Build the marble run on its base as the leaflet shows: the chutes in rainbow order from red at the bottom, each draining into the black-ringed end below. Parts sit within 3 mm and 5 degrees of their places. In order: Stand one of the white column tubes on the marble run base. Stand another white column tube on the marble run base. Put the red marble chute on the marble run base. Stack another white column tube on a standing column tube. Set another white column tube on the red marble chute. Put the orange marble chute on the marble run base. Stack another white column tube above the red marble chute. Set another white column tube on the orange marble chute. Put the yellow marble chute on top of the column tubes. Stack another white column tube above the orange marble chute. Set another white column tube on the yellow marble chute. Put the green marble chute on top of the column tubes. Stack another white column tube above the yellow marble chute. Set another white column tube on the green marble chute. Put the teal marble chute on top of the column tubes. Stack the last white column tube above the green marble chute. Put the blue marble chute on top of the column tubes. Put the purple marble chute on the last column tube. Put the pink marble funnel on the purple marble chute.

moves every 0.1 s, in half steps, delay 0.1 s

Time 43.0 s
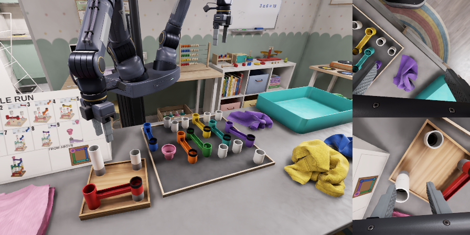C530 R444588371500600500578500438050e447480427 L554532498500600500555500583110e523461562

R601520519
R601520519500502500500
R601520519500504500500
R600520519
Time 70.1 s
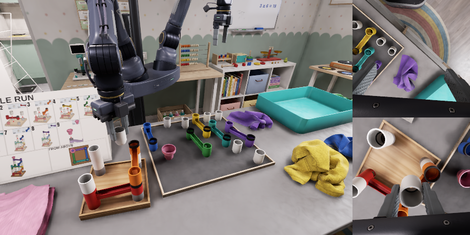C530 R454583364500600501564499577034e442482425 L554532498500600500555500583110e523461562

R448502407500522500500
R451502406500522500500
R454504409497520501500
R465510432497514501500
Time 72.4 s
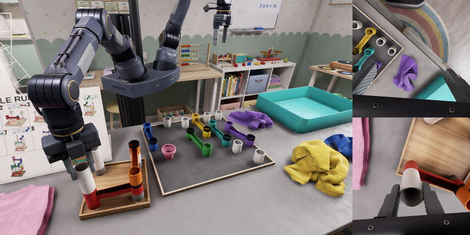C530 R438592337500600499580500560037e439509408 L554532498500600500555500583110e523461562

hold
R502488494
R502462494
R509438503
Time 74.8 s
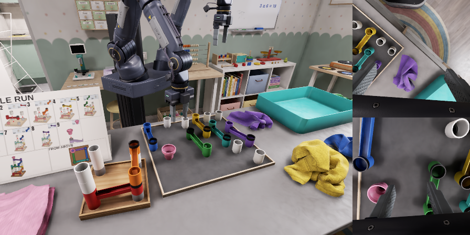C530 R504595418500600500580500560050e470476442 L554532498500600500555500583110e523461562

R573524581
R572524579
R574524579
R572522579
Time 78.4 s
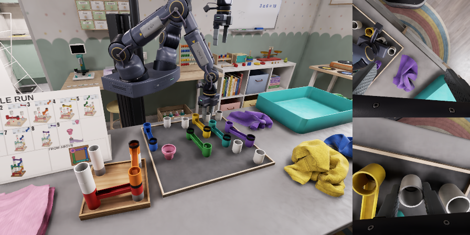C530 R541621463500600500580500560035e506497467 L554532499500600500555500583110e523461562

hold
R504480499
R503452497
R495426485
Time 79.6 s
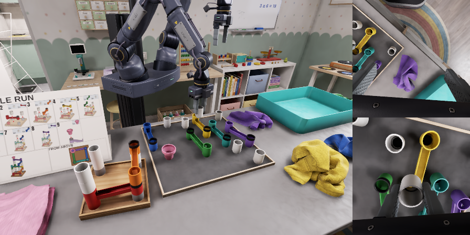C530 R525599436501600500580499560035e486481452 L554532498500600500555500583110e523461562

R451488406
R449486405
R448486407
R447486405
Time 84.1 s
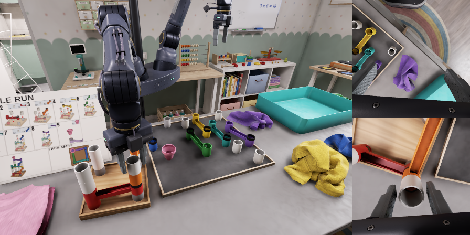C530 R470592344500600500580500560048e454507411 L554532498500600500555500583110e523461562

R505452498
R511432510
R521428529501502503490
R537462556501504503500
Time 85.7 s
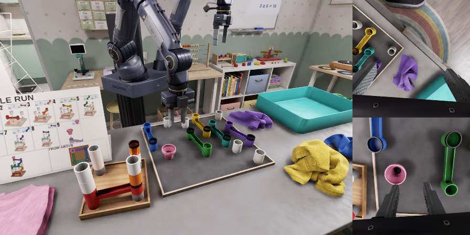C530 R502591401500600500589500546038e469479437 L554532498500600500555500583110e523461562

R553528583500508500500
R554528585502508501500
R554528585502508501500
R556528588500508500500
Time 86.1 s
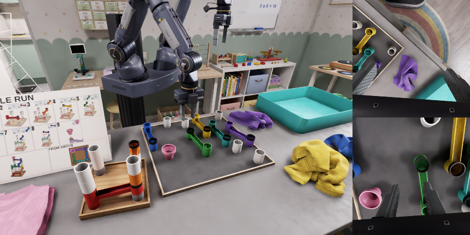C530 R513597420500600500591500540038e478479445 L554532498500600500555500583110e523461562

R554528587500506500500
R554528585501506498500
R550530580501508498500
R537534558500506500500
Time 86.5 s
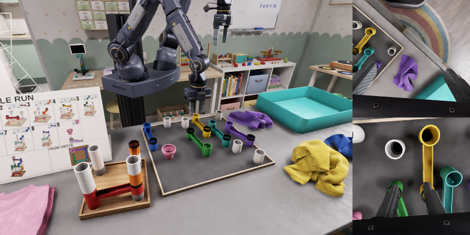C530 R524602440500600500594500535038e489482455 L554532498500600500555500583110e523461562

R523536532
R512524508
R504510499
R503504497
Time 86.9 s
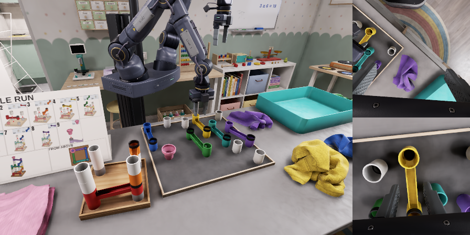C530 R529609449500600500594500533038e495486460 L554532498500600500555500583110e523461562

hold
hold
hold
R505520491
R507536486
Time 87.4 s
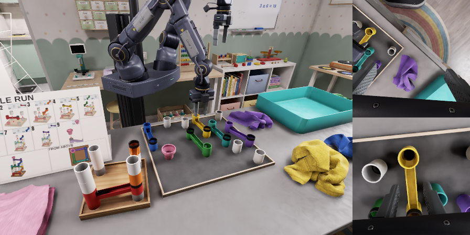C530 R529609449500600500594500533038e495486460 L554532499500600500555500583110e523461563

R507546486
R505550491
R503548497
R505540498
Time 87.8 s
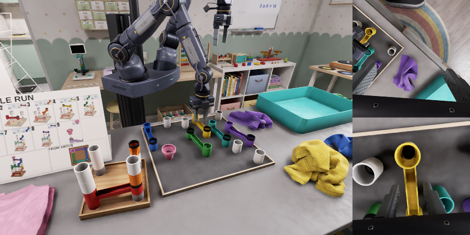C530 R529617447500600500594500533038e499492457 L554532498500600500555500583110e523461562

R505526498
R503516497
hold
hold
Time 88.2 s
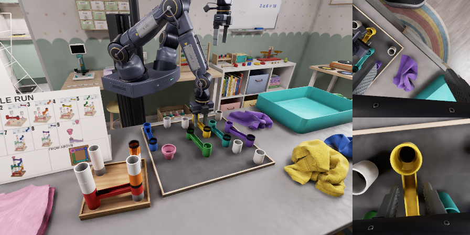C530 R530623446500600500594500533038e502497456 L554532498500600500555500583110e523461563

R503504499500500500478
hold
hold
hold
hold
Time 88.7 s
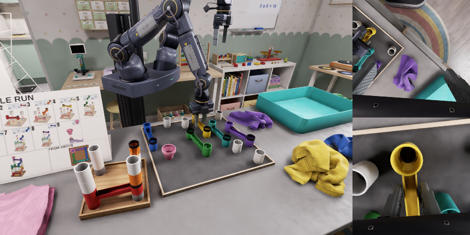C530 R529623446500600500594500533022e502497456 L554532498500600500555500583110e523461563

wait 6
R503506499
hold
hold
R503480499
R503454497
R499428491500502500500
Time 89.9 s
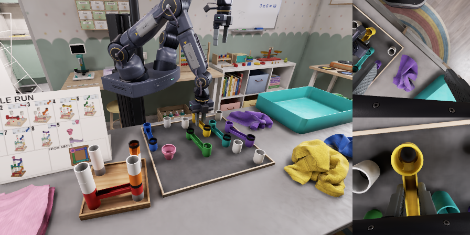C530 R529620447500600500594500533020e501495457 L554532498500600500555500583110e523461562

R487418483500506500500
R469434468500518500500
R455458454501530503500
R449476448501534503500
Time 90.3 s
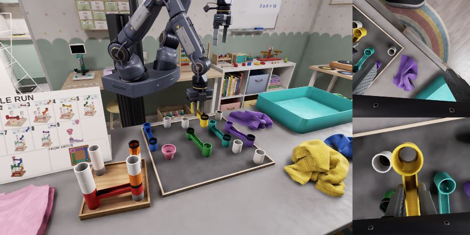C530 R524604442501600500597499524020e492483458 L554532499500600500555500583110e523461563

R447480445500536500500
R446482444500536500500
R447482445499534502500
R447482445499536502500
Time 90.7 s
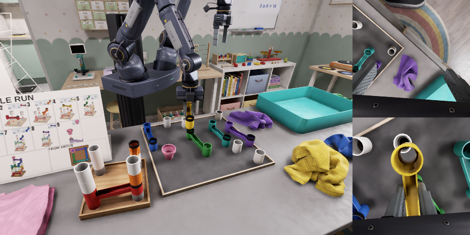C530 R512599430501600501600499497020e483478453 L554532498500600500555500583110e523461562

R446480444500536500500
R444480444500536500500
R446480444499536502500
R447480445499534502500
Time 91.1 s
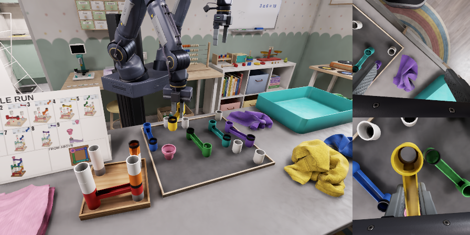C530 R499594419501600501595500469020e476474450 L554532498500600500555500583110e523461562

R447480445499534502500
R444480444499536502500
R446482444500534500500
R444484442498536499500
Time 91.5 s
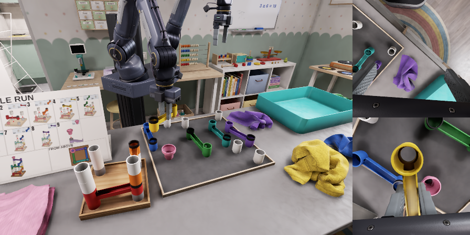C530 R487590407500600501584500445020e469472447 L554532498500600500555500583110e523461562

R444486444499536502500
R444488444499536502500
R444490444499534502500
R444494444499534502500
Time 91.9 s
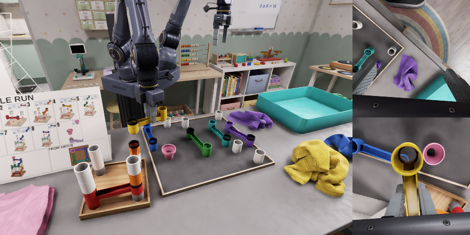C530 R472586394500600500564500423020e464473442 L554532498500600500555500583110e523461562

R444496442498536499500
R442498441498536499500
R442500443499534502500
R444502444499534502500
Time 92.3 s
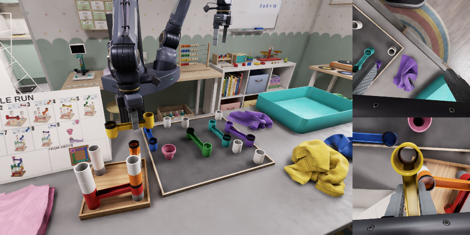C530 R461585383500600500544500410020e461475438 L554532498500600500555500583110e523461562

R446502444500534500500
R461510461500524500500
R477518475499514502500
R492514487
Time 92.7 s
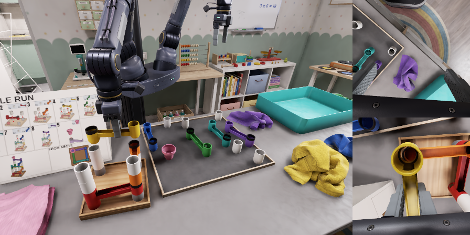C530 R451587373500600500524500403020e460480431 L554532498500600500555500583110e523461562

hold
R501500498498500499500
hold
hold
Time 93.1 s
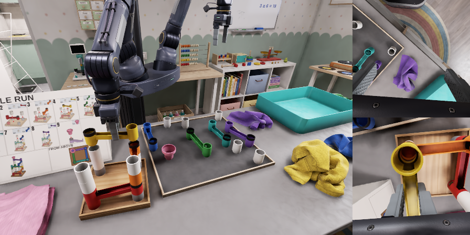C530 R450588373500600499522499403020e460481430 L554532498500600500555500583110e523461562

hold
R503502497502500501500
R503508497
R503522497
R503528499
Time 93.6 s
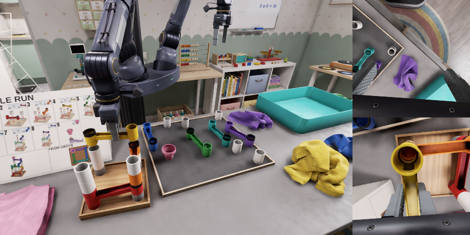C530 R450588372500600500522500403020e460482429 L554532498500600500555500583110e523461562

R503524499
R503518497
R501516498
R501514498
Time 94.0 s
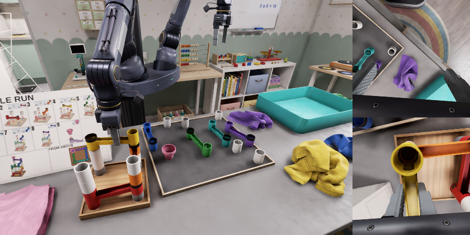C530 R450593372501600500522500403021e460485427 L554532498500600500555500583110e523461562

hold
hold
R505504498500500500500
hold
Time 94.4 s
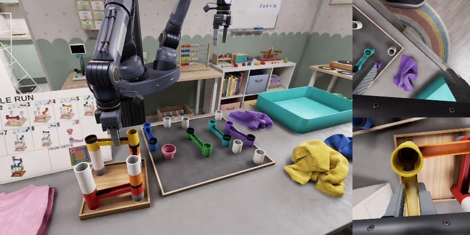C530 R450594372501600500522500403020e460485427 L554532498500600500555500583110e523461562

hold
R503504499
R504502499500500500500
hold
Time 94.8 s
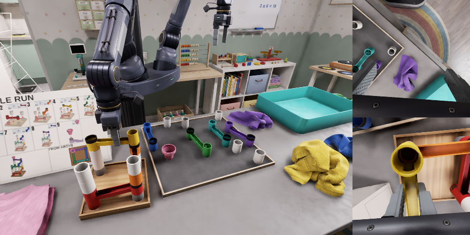C530 R450594372501600500522500403020e460485427 L554532498500600500555500583110e523461562

hold
hold
R503502499500500500514
hold
hold
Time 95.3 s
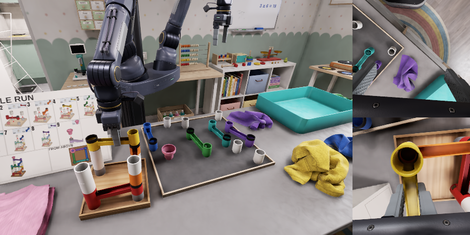C530 R450594373500600500522500402023e461484427 L554532498500600500555500583110e523461562

hold
hold
R501488498
R499466497502500501500
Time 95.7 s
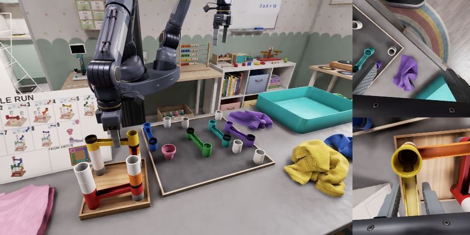C530 R450593373500600500522500403034e461484427 L554532498500600500555500583110e523461562

R506442506
R519422518499496502518
R538434541499490502500
R557470565500482500500
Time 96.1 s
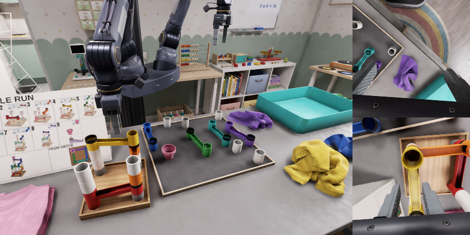C530 R453580376500600500524500403034e459477433 L554532498500600500555500583110e523461562

R568506577502478501500
R571522581502476501500
R570532578500476500500
R567536575500476500500
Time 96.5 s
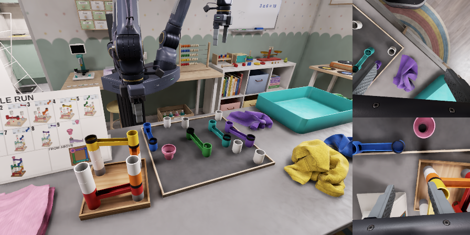C530 R467581393500600500540500408052e460470444 L554532498500600500555500583110e523461562

R567540575500476500500
R567540575500476500500
R565540574500476500500
R565538574500476500500
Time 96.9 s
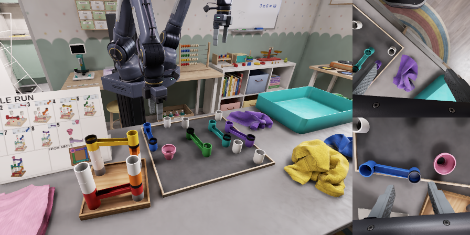C530 R481589411500600500557500418052e466469450 L554532498500600500555500583110e523461562

R567538575500478500500
R568540577500476500500
R565540574500476500500
R566542577500476500500
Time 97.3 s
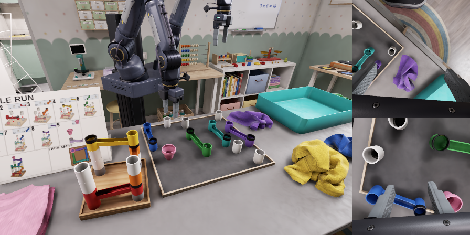C530 R495597428500600500571500429052e476472455 L554532498500600500555500583110e523461562

R569540576500476500500
R565538572500478500500
R552540557500482500500
R532544535502488501500
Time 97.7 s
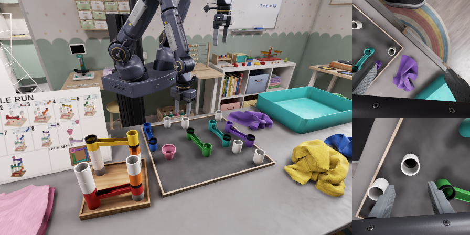C530 R508606445500600500582500443052e488477463 L554532498500600500555500583110e523461562

R518534515
R508518503
hold
hold
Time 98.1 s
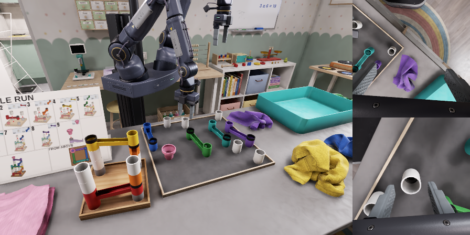C530 R511611449499600500584501445052e494482464 L554532498500600500555500583110e523461562

R503506497
R503522497
R503538497
R503542497
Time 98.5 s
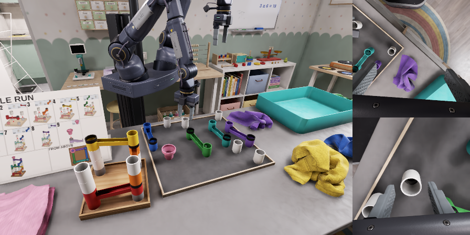C530 R511614449500600500584501445052e495483463 L554532499500600500555500583110e523461562

R503540497
R503528499
R503516499
R503508499
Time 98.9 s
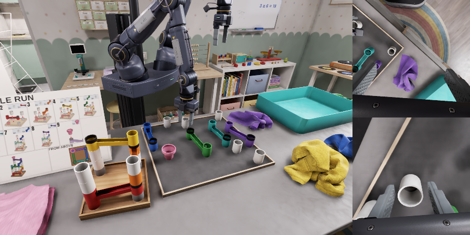C530 R511620449500600500584501445052e498489461 L554532498500600500555500583110e523461562

hold
hold
R503504497500500500478
hold
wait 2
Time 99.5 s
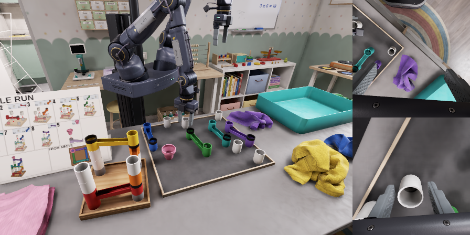C530 R511621448500600500584500445043e499490460 L554532498500600500555500583110e523461562

hold
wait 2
R504502499500500500495
hold
R503504499
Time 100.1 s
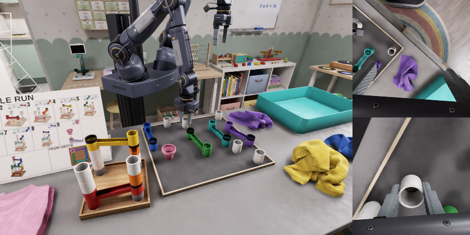C530 R511621449500600500584500446035e499490460 L554532498500600500555500583110e523461562

hold
R503490499
R503464497
R499436491
R495418479500498500500
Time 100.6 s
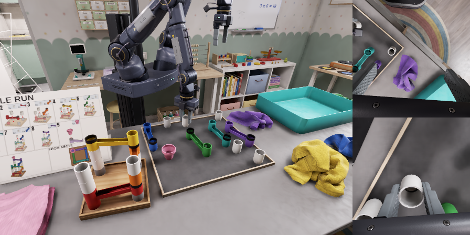C530 R511617449500600500584500446035e497487462 L554532498500600500555500583110e523461562

R486422457500496500500
R473448427499492502500
R466466405499488502500
R465472396500488500500
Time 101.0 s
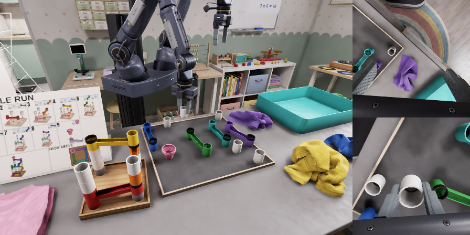C530 R507601440500600500586500448035e485475461 L554532499500600500555500583110e523461562

R464474400500488500500
R464474400499488502500
R462472397499488502500
R464474398500488500500
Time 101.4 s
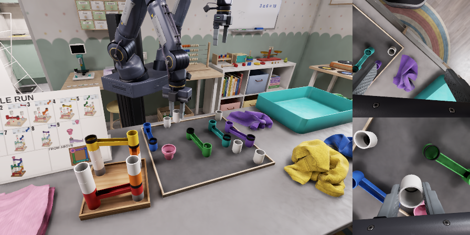C530 R499594418500600500590500457035e475474450 L554532498500600500555500583110e523461562

R462474397498488499500
R464474398497488501500
R464472398499488502500
R464472400500488500500
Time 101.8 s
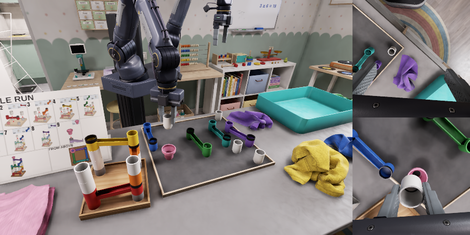C530 R490588396500600500594500465035e468476441 L554532498500600500555500583110e523461562

R462472397500488500500
R464472400500490500500
R464472398497488501500
R463472395497488501500
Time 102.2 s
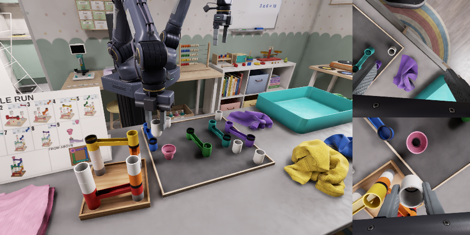C530 R482581374500600501597500474035e463481431 L554532498500600500555500583110e523461563

R464472398500488500500
R462472397500488500500
R470482413498490499500
R481498434
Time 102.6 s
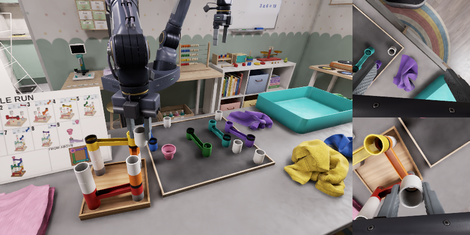C530 R473575353500600501599500483035e460492421 L554532498500600500555500583110e523461563

R491506459497498501500
hold
hold
R504500495500500500500
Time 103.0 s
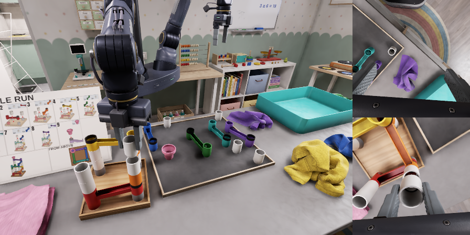C530 R470575344500600500599500486035e458500415 L554532498500600500555500583110e523461563

hold
hold
hold
hold
